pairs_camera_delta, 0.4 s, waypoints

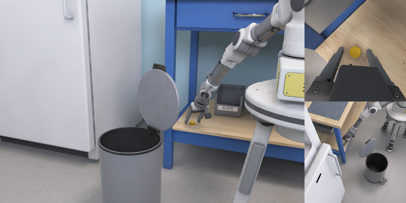R 208 100 1606, -17 62 76, 96 -8 28, 60. Camera 607, 0 -95 -31

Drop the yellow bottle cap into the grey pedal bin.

position x=-1 y=+0 z=+0 rotation rx=+0.0 ry=+0.0 rz=+0.1 grip=-7
